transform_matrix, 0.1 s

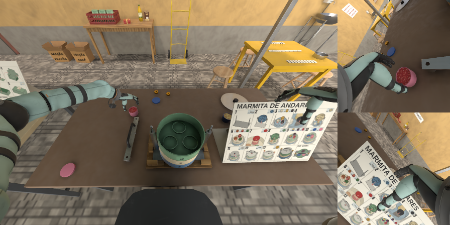R 393 -412 287, -1 0 -100, 99 17 0, 81, tips 13 -10 103, 18 89 104, 3 90 105. L 607 226 70, 0 0 -100, -65 76 0, 68, tips 13 1 105, 18 -80 105, 4 -79 105. Base. Head 0 43. Camera 144 -1 577, 63 0 -77, 0 -100 0
right matrix: -0.166 0.986 -0.005 0.393 0.986 0.166 0.001 -0.412 0.001 -0.005 -1.000 0.287; gripper: 0.081; thumb: 0.013 -0.010 0.103; index: 0.018 0.089 0.104; middle: 0.003 0.090 0.105
left matrix: -0.760 -0.650 0.000 0.607 -0.650 0.760 0.003 0.226 -0.002 0.002 -1.000 0.070; gripper: 0.068; thumb: 0.013 0.001 0.105; index: 0.018 -0.080 0.105; middle: 0.004 -0.079 0.105
base: 0.000 0.000 0.000
head: 0.000 0.750

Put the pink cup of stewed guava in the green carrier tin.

left matrix: -0.760 -0.650 0.001 0.607 -0.650 0.760 0.003 0.226 -0.003 0.002 -1.000 0.064; gripper: 0.066; thumb: 0.013 -0.001 0.105; index: 0.018 -0.078 0.105; middle: 0.004 -0.078 0.105
